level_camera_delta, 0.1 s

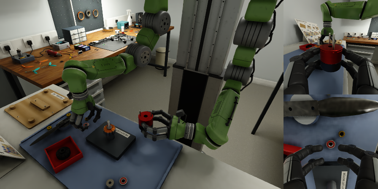R -239 519 537, 0 100 0, 54 0 84, 34, tips 19 -25 131, 18 25 130, -18 25 130, -18 -25 130. L 19 460 487, -96 0 29, 29 0 96, 50, tips 19 33 146, 18 -33 145, -18 -33 145, -18 34 146. Base. Camera 549, 0 56 83, 100 0 0

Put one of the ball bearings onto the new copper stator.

R501505500500500500501t500500499i500500500m500500500r500500500 L500500500500500500486t500459482i499555469m499554470r499444469 B500500500
